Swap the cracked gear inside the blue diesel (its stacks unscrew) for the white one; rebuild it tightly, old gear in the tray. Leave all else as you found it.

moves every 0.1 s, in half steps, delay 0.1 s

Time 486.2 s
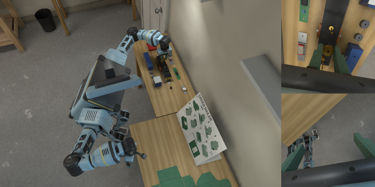C559 R469849342499600500481500402110e397808322 L528882557499600500404500472024e465846598

L504582494e494500502
L502568498500500498500e492502503
L500546498
L498522500
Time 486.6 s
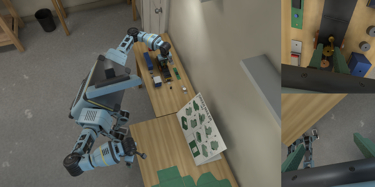C559 R469849342499600500481500402110e397807322 L528897556500600500404500472024e465847598

hold
hold
L500502500500500500518
hold
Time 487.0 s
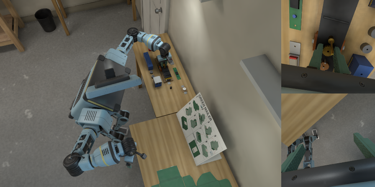C559 R469849342499600500481500402110e397807322 L528898556500600500404500472024e464847598

hold
hold
L500498500
L498476504
L497448510
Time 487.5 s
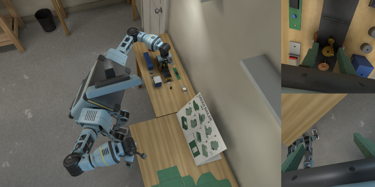C559 R469849342499600500481500402110e397807322 L528899556500600500404500472042e464847598

L492444531
L485464553
L484502555
L487536541
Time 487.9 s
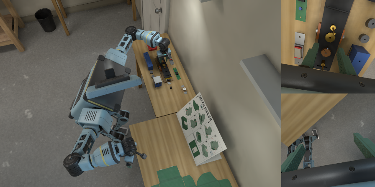C559 R469849342499600500481500402110e397807322 L527889562501600500404501472042e460843600

L493552520
L499548508
L500532500
hold
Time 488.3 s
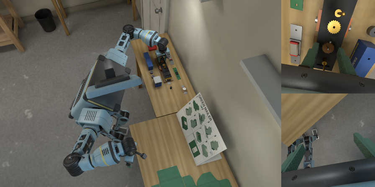C559 R469849342499600500481500402110e397808322 L525898568500600500404500472042e455841601

L500502500
hold
L500500500500500502460
L500500500500500502460
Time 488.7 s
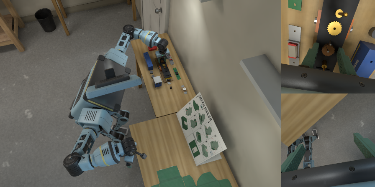C559 R469849342499600500481500402110e397808322 L525899568500600500404500472042e455841601

L500500500500500500466
hold
L500498500
L500478500
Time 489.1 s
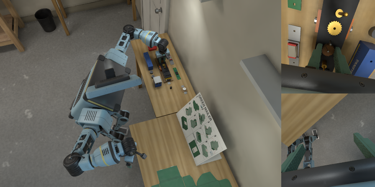C559 R469849342499600500481500402110e397807322 L525899568500600500404500472027e456842601

L500450500
L498418500500488500500
L498398500500472500500
L497408508500456500500
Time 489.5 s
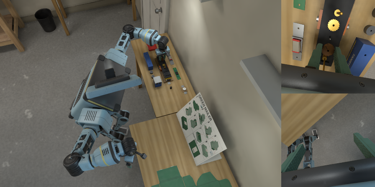C559 R469849342499600500481500402110e397807322 L525889568500600500405500469027e456841601

L491438521500444500500
L481480545500436502500
L471516570500436500500
L462540589498436500500e425460511
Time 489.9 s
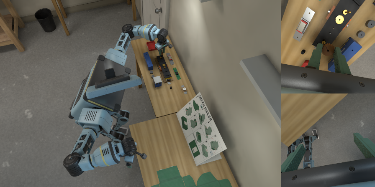C559 R469849342499600500481500402110e397807322 L523876572500600501424500435027e454839601

L458550597498436500500e422464507
L459552601500436500500e434468502
L459554601500436500500e444474500
L458554599500436500500
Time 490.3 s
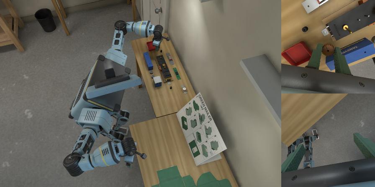C559 R469849342499600500481500402110e397808322 L514886593500600500463500407027e438831603

L458554599502436500500
L459552601502436500500
L458550599500438500500
L470534566500458500500
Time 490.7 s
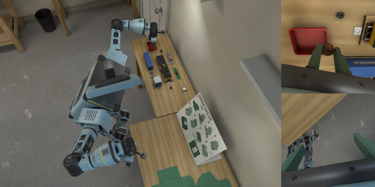C559 R469849342499600500481500402110e397807322 L506897614500600500510500400027e431827603

L488514527
hold
hold
hold
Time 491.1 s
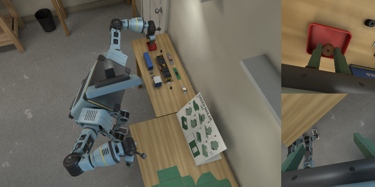C559 R469849342499600500481500402110e397807322 L502901623500600500528500404027e430827603

hold
L504512504
L509524507
L506538506
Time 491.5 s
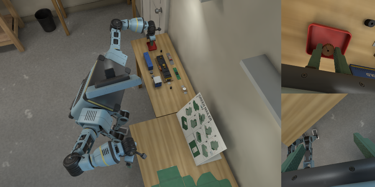C559 R469849342499600500481500402110e397807322 L502902623500600500528500404027e431827603

L502544502
L500538500
L500524500
L500512500
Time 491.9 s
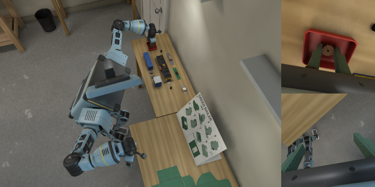C559 R469849342499600500481500402110e397807322 L503911624500600500528500404027e434829603

hold
hold
L500508500500500500515
hold
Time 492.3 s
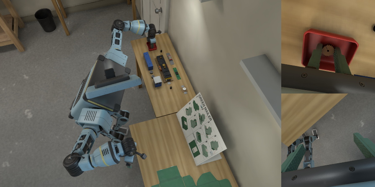C559 R469849341499600500481500402110e397807322 L503911624500600500528500404027e434829603

hold
hold
L500496500
L500464500500504500500
L500422500500512500500e478490497
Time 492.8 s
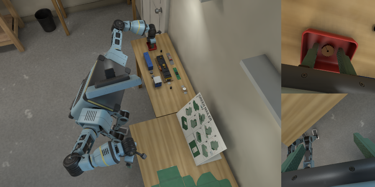C559 R469849342499600500481500402110e397807322 L503912624500600500528500404042e434829603

L500390496500534500500e476488498
L505382490500554500500e482488497
L518396467500562500500e496494498
L534420440500564500500
